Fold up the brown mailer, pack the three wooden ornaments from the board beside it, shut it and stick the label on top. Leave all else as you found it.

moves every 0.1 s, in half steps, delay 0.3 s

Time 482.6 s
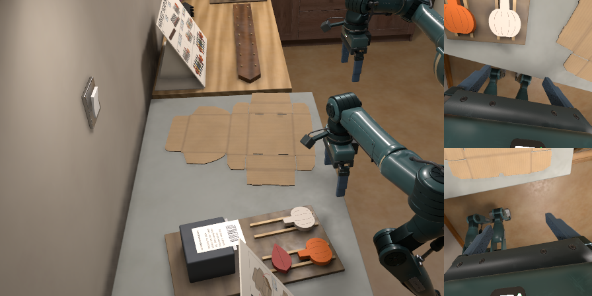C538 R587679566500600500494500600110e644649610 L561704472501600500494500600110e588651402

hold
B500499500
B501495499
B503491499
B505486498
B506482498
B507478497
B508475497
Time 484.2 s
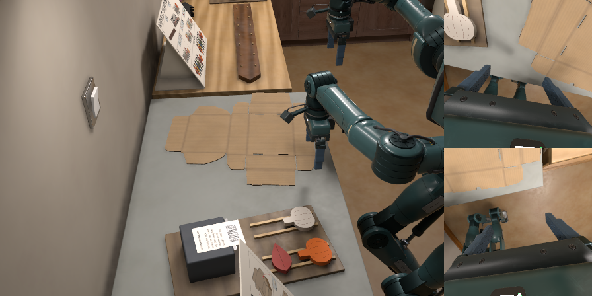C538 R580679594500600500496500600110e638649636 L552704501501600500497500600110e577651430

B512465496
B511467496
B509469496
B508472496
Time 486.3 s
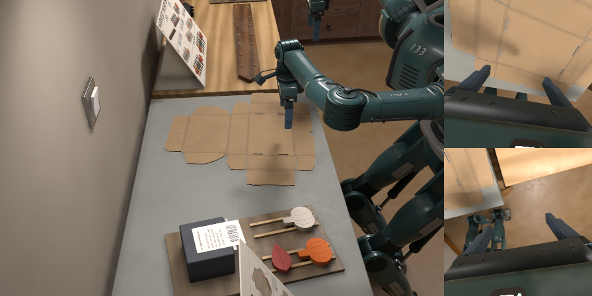C538 R570679637500600500500500600110e629649676 L539705545502600501500499600110e561651472

L527500531518484480500e501498496
L530498534519480475500e501498496
L531494538521476473500e500504498
L532488544524474470500e501504494
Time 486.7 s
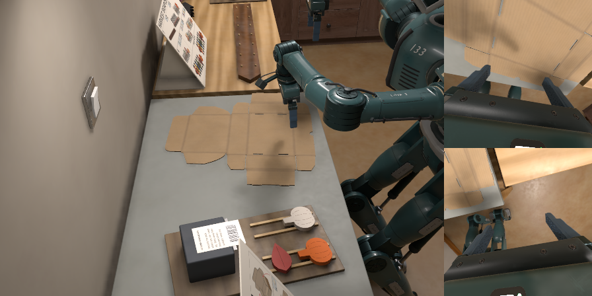C538 R570680637500600500500500600110e629650676 L543705549511599509492491599110e561651472

L531484548525470466500e501506494
L528476551524464460500e501500496
L522468554525460458500e502502491
L512460557525456454500e502504491
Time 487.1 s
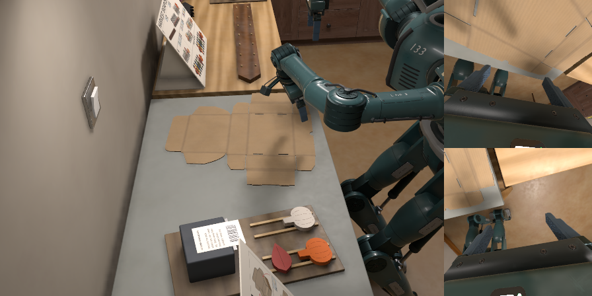C538 R570679637500600500500500600110e629649676 L550704558528592528472480594110e561651472

L502454557526452449500e501504494
L488450556525448445500e501506494
L472444551522444442500e502502491
L457444544522442440500e501502494
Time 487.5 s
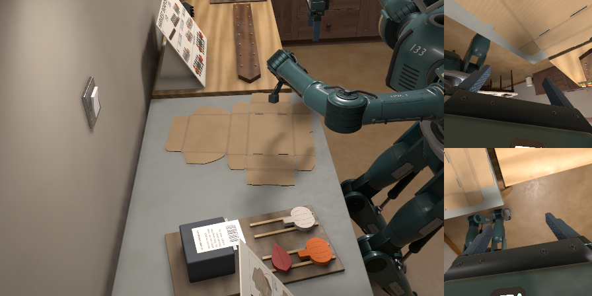C538 R570679637500600500500500600110e629649676 L555697570542573555438479575110e561651471

L439444538521440436500e501504494
L423452529520438432500e502506491
L408462518517436429500e502506491
L397472504517434427500e502504491
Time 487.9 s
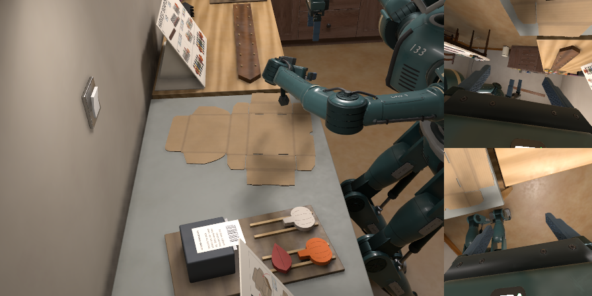C538 R570680637500600500500500600110e629650676 L549685581538543582408505540110e561652469

L387484488516432425500e502504489
Re500500500 L381502473514432423500e502504489
L376518460514432423500e502506491
Re500500500 L377534443512430426500e502506491
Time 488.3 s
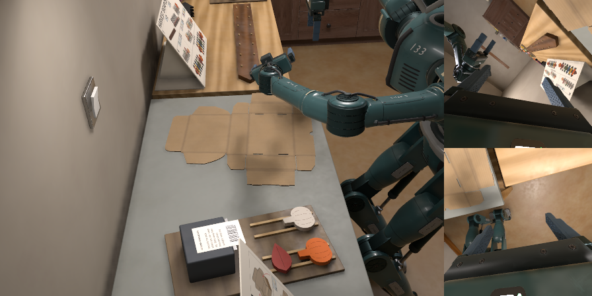C538 R570680637500600500500500600110e629649676 L529676586508518598415553498110e561653468

Re500502500 L379548424510426426500e504504489
L389562406505424429500
L407568396500426436500
Re498500500 L429566391494432444500e503504487
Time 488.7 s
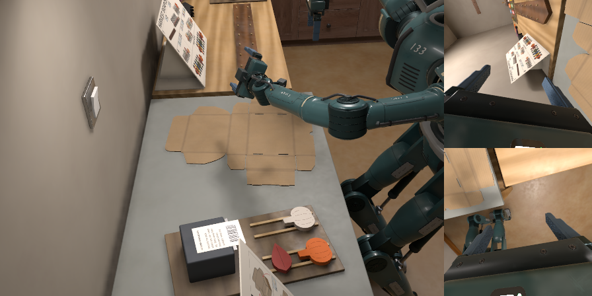C538 R570679637500600500500500600110e629649677 L502680577466516593469591473110e562653466

L452564392489442451500e505500487
L473558395484450456500e502504489
L488550400483456459500e504500489
L502542407481464461500e502500491
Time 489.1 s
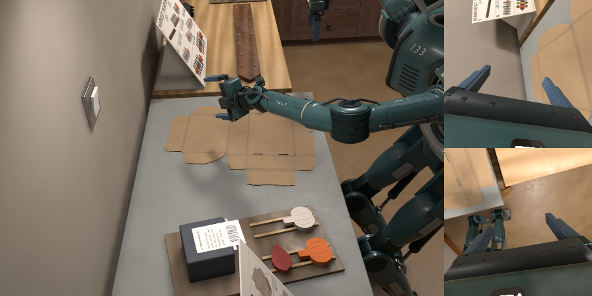C538 R570679637500600500500500600110e629650676 L481695555435542564532591473110e563654463

L516540417482470463500e504504489
L524532425484474465500e502500491
L532526431484478465500e504498491
L536520441484482467500e501498496
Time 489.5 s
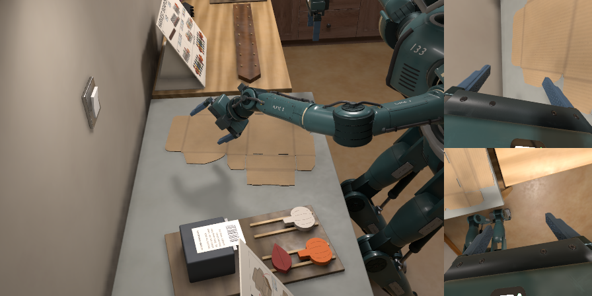C538 R570680637500600500500500600110e629650676 L478706533437569534567571480110e564654460

L538518449487484468500e500500498
L537512455490488472500e503498493
L537508461490490474500e505498493
L534506468492492475500e502498498
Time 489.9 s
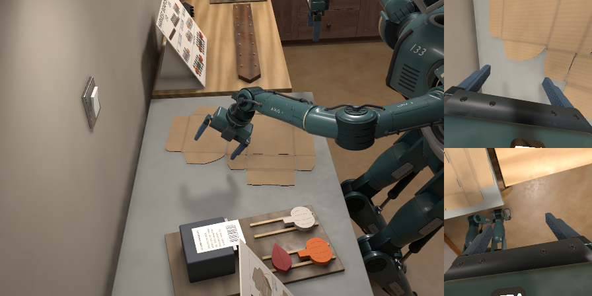C538 R570680637500600500500500600110e629650676 L485712517454587515586548486110e564654458

L531504475493494479500e503500495
L526502480495496485500e501502496
L521502485497496486500
L514500491498498490500
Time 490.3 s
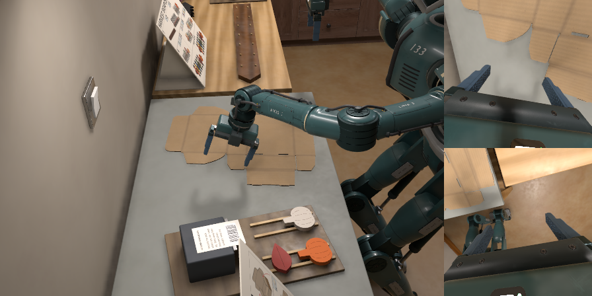C538 R570680637500600500500500600110e629650676 L493714509472596505595529490110e565654457

L509500494499500494500
hold
hold
hold
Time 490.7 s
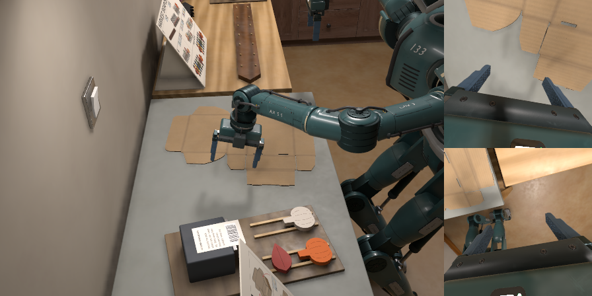C538 R570680637500600500500500600110e629650676 L497715505482598502598518492110e565654456

hold
R499500496498500500500
R495502489494502499500
R493504477489504498500
R491504467484504500500
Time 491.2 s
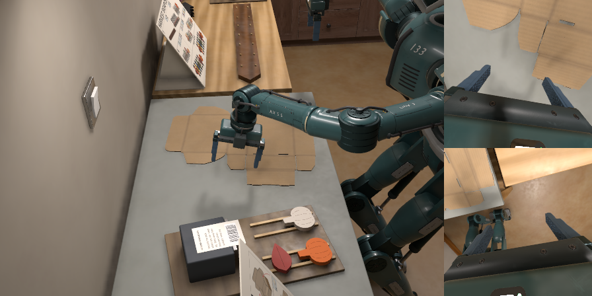C538 R570680637500600500500500600110e629650676 L498715505483598502598517492110e565654456

R489504457479506498500
R484502448474510495500
R480500439468514495500
R479498431464516494500
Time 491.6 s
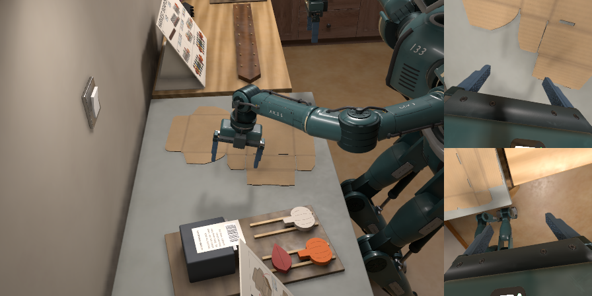C538 R568680631500599490503510599110e628649676 L498715505483598502598517492110e565654456

R477492423459520491500
R471486414454524488500
R464478410451530484500
R455472409449536481500e474484491
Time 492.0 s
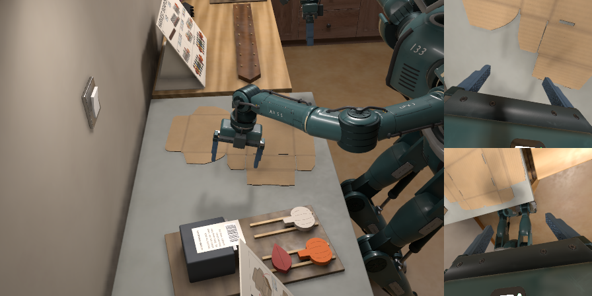C538 R564680617503594466514534593110e625646676 L498715505483598502598517492110e565654456

R448466411448542477500
R434460416445548471500
R422458423443552465500
R408458436442556460500
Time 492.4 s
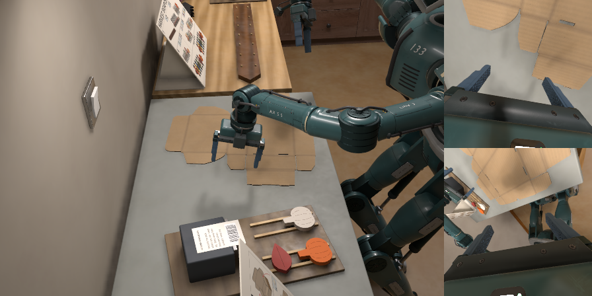C538 R555675597501574433541560568110e619643674 L498715505483598502598517492110e565654456

R397460449441562456500
R386466464442566449500e459502482
R378470478443566445500e459498480
R377476492444568443500e458500478
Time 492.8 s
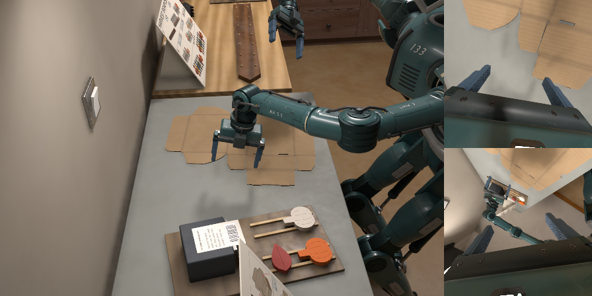C538 R537666581485542410577562516110e610642671 L498715505483598502598517492110e565654456

R382486505446568442500e463500480
R393502515448566440500e465502479
R405522523451566437500 L500500500
R417542531457564434500
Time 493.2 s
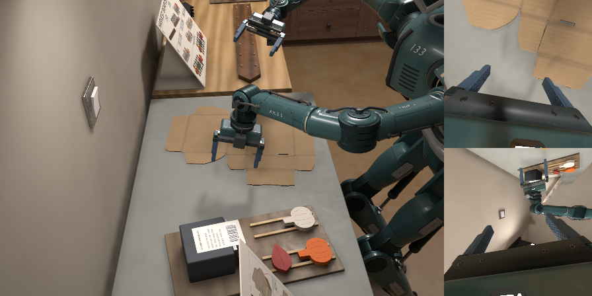C538 R511660577452516414587518454110e600642666 L498715505483598502598517492110e565654456

R434562533461562433500e466498475
R454580533464562430500e468504476
R476596530468560427500e471508478
R499604525474558428500e470508476
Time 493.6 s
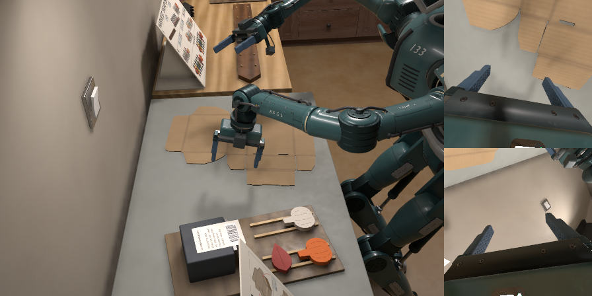C538 R491666582423521439550460423110e592642661 L498714505483598502598517492110e565654456

R519604522478556429500e472506475
R534596523483554432500e474508477
R541580528486552438500e482508483
R545558535488552445500e487508488
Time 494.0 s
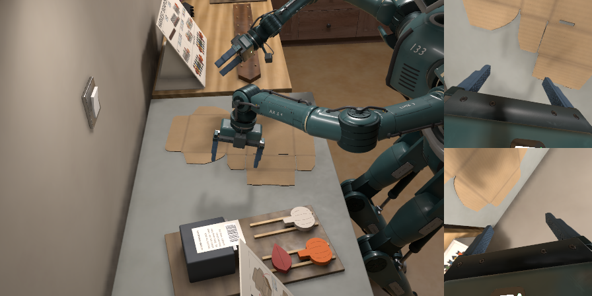C538 R487687588422554467484432429110e585643656 L498715505483598502598517492110e565654456

R544540540492550453500e495510497
R540526542493546459500e498512500
R536518543494544464500e498514500
R536510541495542468500e503514505
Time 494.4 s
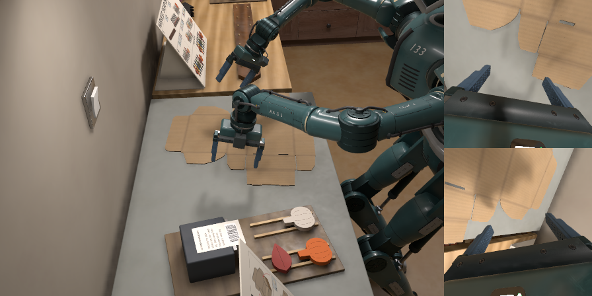C538 R496703595444582486430445455110e581645652 L498715505483598502598517492110e565654456

R533506538496536472500e503514505
R530502532499530478500e500508502
R526500527500526480500e503508503
R523498522499522484500e503506503
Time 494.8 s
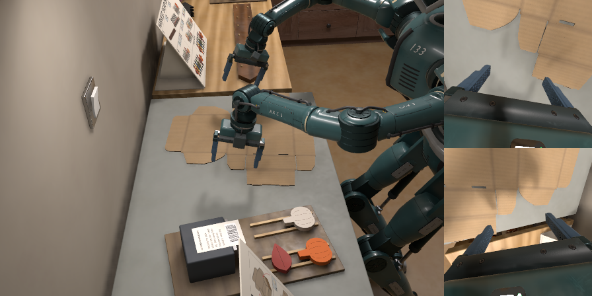C538 R504707604465594496408465485110e581648653 L498714505483598502598517492110e565654456

R520500518499518488500e503506503
R515500513500512490500
R510500506501508494500
hold
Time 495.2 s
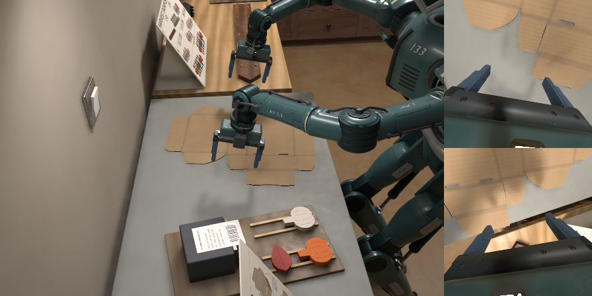C538 R510707609478598501402478503110e582650654 L498715505483598502598517492110e565654456

R500500500
hold
hold
R500500500500500498486 L500500500500500500486
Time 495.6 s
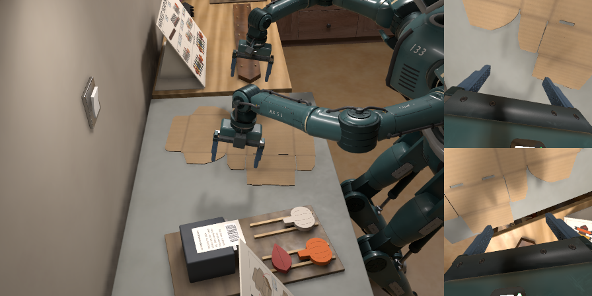C538 R512707611482598502402482508110e582650654 L498715505483598502598517492110e565654456

R498506500 L502502502
R496512501500500500475 L503504503500500500475
R494514501 L502506502
R494512501500500500480 L502506502500500500480
R494512501 L502506502
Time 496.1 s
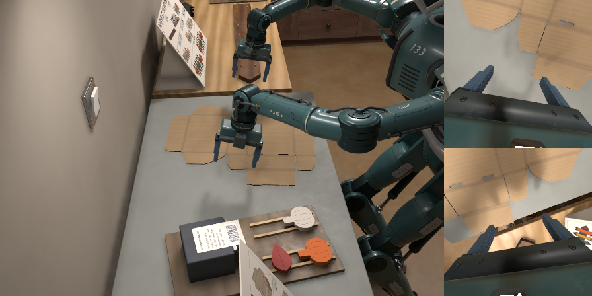C538 R511708611483599501402483508094e582651654 L498715505483598502598517492094e565654456

R495514503500500500482 L503506503500500500482
R497514503 L503506503
R496514501500500500481 L503506503500500500481
R494512501 L503504503
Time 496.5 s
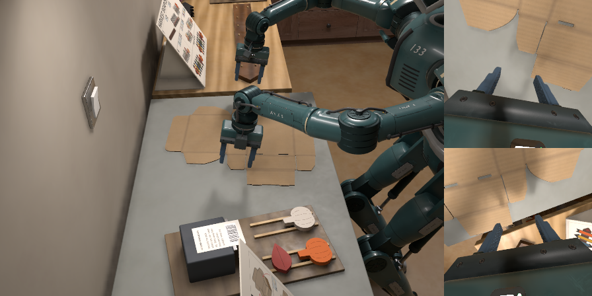C538 R510711611483599502402483508065e581652653 L499716505483598502598517492065e565655456

R494512501500500500481 L502504502500500500481
R494514501 L502506502
R494514501500500500482 L502506502500500500482
R496514501 L503506503
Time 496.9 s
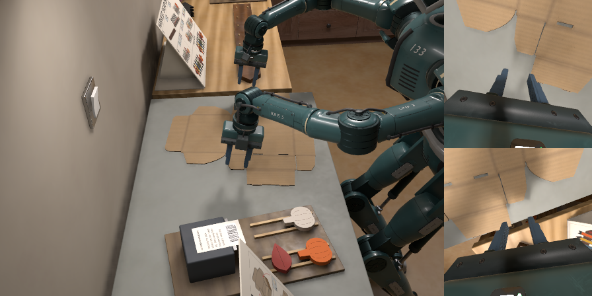C538 R509714612483599502402483508037e581653653 L499717506483598502598517492037e565655456

R496512501500500500481 L503506503500500500481
R494512501 L503506503
R494516501 L502508502
R500532502 L502528502
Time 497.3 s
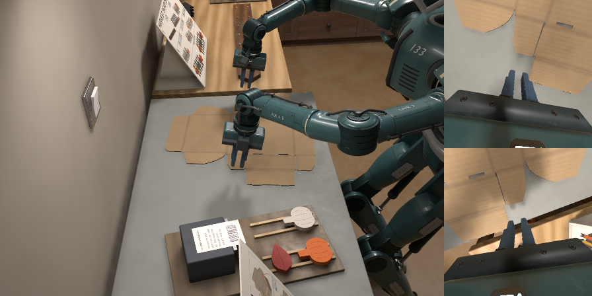C538 R508717612483599502402483508010e580655652 L500719506483598502598517492010e565656456

R504548501 L504546499
R506548499 L506548499
R508536498 L508536500
R514520499 L514520499
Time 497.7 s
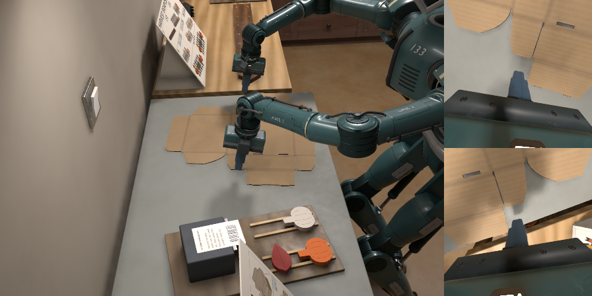C538 R507722612483599502402483508000e579657651 L501723507483599501598517492000e565657456

R518506500 L520506498
R520502498 L524500497500498500500
R520502498500498498500 L526500498
R524502497500494498500 L538500498500496500500e509488477
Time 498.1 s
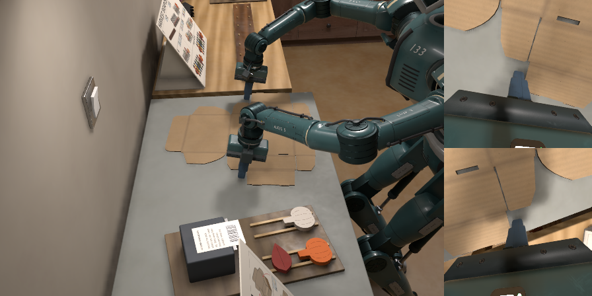C538 R509729612483598502402483508000e580660652 L503730507483598502598517492000e566661455

R532500497500492500500e518492518 L553500497500494500500
R536500496500492500500e518488518 L558498495500492500500
R534500495500494500500 L556500496500492500500
R525500494500494500500 L548502496500494498500
